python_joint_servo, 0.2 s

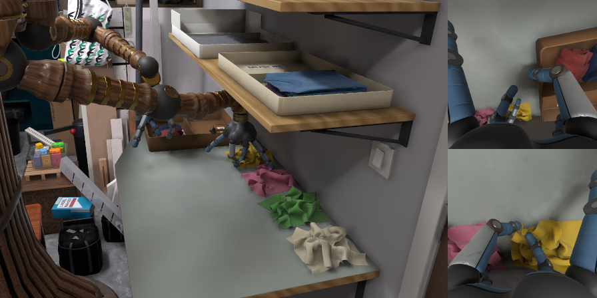R joints -18 66 -57 31 50 -84 -3, 786 191 819, 0 0 -100, 68 73 1, 19, tips 0 -17 179, 146 0 157, 0 22 179, -146 0 158. L joints 76 85 -111 136 61 -74 11, 500 330 903, 18 0 -98, -59 80 -11, 40, tips 0 30 179, 146 0 158, 0 -29 179, -146 0 158. Torso joints 351. Camera 379 -1275 1552, 21 89 -41, 98 -22 3
right.servo_j([-0.321, 1.153, -0.993, 0.544, 0.877, -1.473, -0.048])
right.gripper.move(0.019)
right.move_thumb(0.000, -0.017, 0.179)
right.move_index(0.146, 0.000, 0.157)
right.move_middle(0.000, 0.022, 0.179)
right.move_ring(-0.146, 0.000, 0.158)
left.servo_j([1.335, 1.485, -1.940, 2.369, 1.072, -1.299, 0.196])
left.gripper.move(0.040)
left.move_thumb(0.000, 0.030, 0.179)
left.move_index(0.146, 0.000, 0.158)
left.move_middle(0.000, -0.029, 0.179)
left.move_ring(-0.146, 0.000, 0.158)
torso.move(0.351)

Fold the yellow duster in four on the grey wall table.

right.servo_j([-0.327, 1.154, -0.993, 0.530, 0.879, -1.472, -0.053])
right.gripper.move(0.017)
right.move_thumb(0.000, -0.012, 0.179)
right.move_middle(0.000, 0.024, 0.179)
left.servo_j([1.335, 1.485, -1.939, 2.369, 1.073, -1.299, 0.195])
left.move_middle(0.000, -0.030, 0.179)
left.move_ring(-0.146, 0.000, 0.157)
